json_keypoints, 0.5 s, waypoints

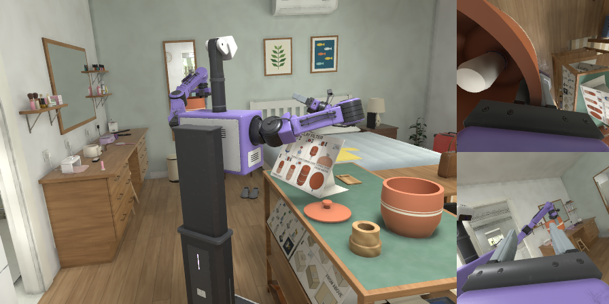R 477 -180 465, -2 92 40, 96 14 -26, 66. L 573 494 395, 2 -2 -100, 35 -94 3, 15. Base. Camera -1021 -776 601, 80 55 -25, 56 -83 -6
{"right": {"points": [479.5, -290.0, 416.6, 435.5, -185.9, 475.5, 517.9, -174.2, 453.6]}, "left": {"points": [571.0, 497.2, 515.4, 578.8, 478.3, 396.0, 566.8, 510.6, 395.0]}, "base": [0.0, 0.0, 0.000]}

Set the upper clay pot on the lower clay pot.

{"right": {"points": [479.3, -290.1, 417.3, 435.3, -186.0, 476.2, 517.7, -174.3, 454.3]}, "left": {"points": [570.4, 488.0, 523.0, 574.0, 481.7, 402.8, 567.0, 500.4, 403.3]}, "base": [0.0, 0.0, -0.256]}
